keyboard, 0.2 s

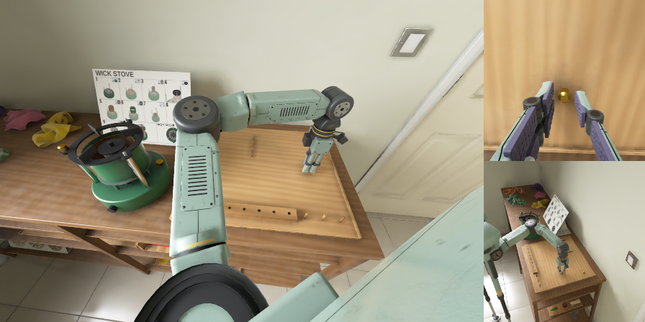R 249 466 430, 0 100 0, 6 0 100, 28. Base. Head -28 46. Camera 506, 0 72 69, 100 0 0

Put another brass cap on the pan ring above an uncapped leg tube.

> f7 x20
